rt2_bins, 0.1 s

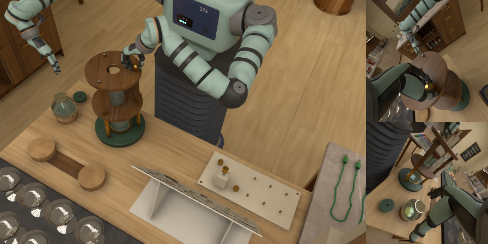R 433 -430 232, 0 0 -100, 21 98 0, 81, tips 9 -12 102, 18 91 103, 4 93 105. L 356 -73 355, -7 7 -100, -30 95 8, 15, tips 14 -24 105, 18 -53 105, 2 -51 104. Base. Camera 1005 438 1115, -56 -26 -79, -51 85 8

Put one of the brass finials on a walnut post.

0 128 128 128 128 128 128 0 128 128 128 128 128 128 128 128 128 128 128 128 128 128 128 200 126 140 130 128 120 129 128 121 129 128 128 128
